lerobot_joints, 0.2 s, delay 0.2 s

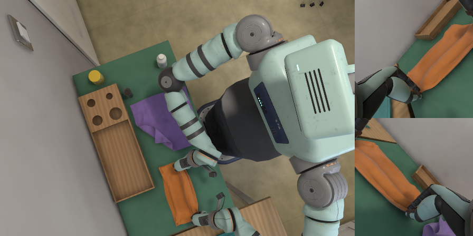R joints 68 14 -85 100 60 -114 142, 399 65 23, 3 0 -100, 100 -4 3, 0, tips 13 30 105, 14 41 105, 5 37 58. L joints 42 76 -72 126 35 -65 101, 408 270 21, 3 0 -100, -100 4 -3, 0, tips 12 -30 105, 14 -43 105, 5 -37 57. Torso joints 281. Base. Camera 386 -3 1165, -4 -10 -99, -93 36 0
{"right_j1.pos": 67.6, "right_j2.pos": 14.2, "right_j3.pos": -85.3, "right_j4.pos": 99.9, "right_j5.pos": 60.4, "right_j6.pos": -113.7, "right_j7.pos": 142.1, "right_grip.pos": 0, "right_thumb_x.pos": 13.0, "right_thumb_y.pos": 30.1, "right_thumb_z.pos": 104.8, "right_index_x.pos": 14.4, "right_index_y.pos": 40.6, "right_index_z.pos": 104.8, "right_middle_x.pos": 5.3, "right_middle_y.pos": 36.7, "right_middle_z.pos": 57.8, "left_j1.pos": 42.3, "left_j2.pos": 75.8, "left_j3.pos": -72.0, "left_j4.pos": 125.9, "left_j5.pos": 34.9, "left_j6.pos": -64.8, "left_j7.pos": 101.3, "left_grip.pos": 0, "left_thumb_x.pos": 12.2, "left_thumb_y.pos": -30.2, "left_thumb_z.pos": 105.2, "left_index_x.pos": 14.0, "left_index_y.pos": -42.7, "left_index_z.pos": 105.3, "left_middle_x.pos": 5.2, "left_middle_y.pos": -36.6, "left_middle_z.pos": 56.7, "t1.pos": 280.8, "forward.pos": 0.0, "left.pos": 0.0, "turn_left.pos": 0.0}

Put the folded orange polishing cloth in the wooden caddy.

{"right_j1.pos": 70.3, "right_j2.pos": 15.2, "right_j3.pos": -83.7, "right_j4.pos": 101.9, "right_j5.pos": 64.5, "right_j6.pos": -116.0, "right_j7.pos": 143.1, "right_grip.pos": 0, "right_thumb_x.pos": 14.1, "right_thumb_y.pos": 42.9, "right_thumb_z.pos": 100.1, "right_index_x.pos": 16.6, "right_index_y.pos": 29.3, "right_index_z.pos": 100.0, "right_middle_x.pos": 5.3, "right_middle_y.pos": 36.7, "right_middle_z.pos": 54.8, "left_j1.pos": 46.1, "left_j2.pos": 78.1, "left_j3.pos": -72.7, "left_j4.pos": 128.0, "left_j5.pos": 39.1, "left_j6.pos": -65.5, "left_j7.pos": 101.1, "left_grip.pos": 0, "left_thumb_x.pos": 13.4, "left_thumb_y.pos": -45.0, "left_thumb_z.pos": 99.7, "left_index_x.pos": 16.0, "left_index_y.pos": -30.7, "left_index_z.pos": 100.3, "left_middle_x.pos": 5.2, "left_middle_y.pos": -37.7, "left_middle_z.pos": 53.1, "t1.pos": 281.0, "forward.pos": -0.1, "left.pos": -0.1, "turn_left.pos": 0.0}
